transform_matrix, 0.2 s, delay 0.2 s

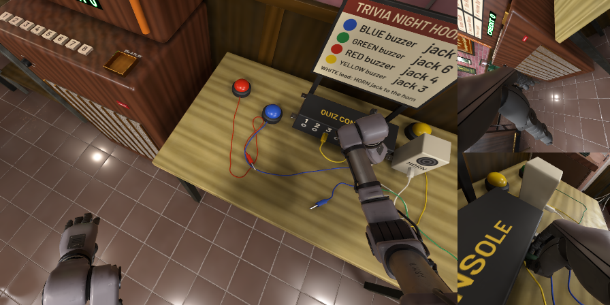R 423 -594 58, 26 0 -97, -65 -74 -17, 10, tips 14 32 124, 21 57 126, 5 58 125, -12 43 55, -28 40 51. L 330 377 131, 4 40 -92, -100 7 -2, 96, tips 15 12 123, 26 -105 124, 5 -106 125, -16 -106 122, -40 -102 103. Base. Camera 217 -14 819, 39 -9 -92, -24 -97 0
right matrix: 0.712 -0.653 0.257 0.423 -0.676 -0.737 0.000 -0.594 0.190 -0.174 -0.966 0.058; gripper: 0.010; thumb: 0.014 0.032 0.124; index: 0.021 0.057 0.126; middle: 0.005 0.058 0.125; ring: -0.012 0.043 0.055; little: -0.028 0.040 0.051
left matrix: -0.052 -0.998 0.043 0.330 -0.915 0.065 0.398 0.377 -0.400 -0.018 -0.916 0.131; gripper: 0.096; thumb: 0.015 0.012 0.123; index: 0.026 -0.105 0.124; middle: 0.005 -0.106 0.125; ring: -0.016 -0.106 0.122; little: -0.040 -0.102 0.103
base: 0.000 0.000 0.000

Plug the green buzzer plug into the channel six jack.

right matrix: 0.711 -0.654 0.257 0.423 -0.677 -0.736 0.000 -0.594 0.189 -0.174 -0.967 0.058; gripper: 0.012; thumb: 0.013 0.031 0.124; index: 0.021 0.058 0.126; middle: 0.005 0.059 0.125; little: -0.027 0.040 0.051
left matrix: -0.052 -0.998 0.043 0.329 -0.915 0.065 0.398 0.377 -0.400 -0.018 -0.916 0.131
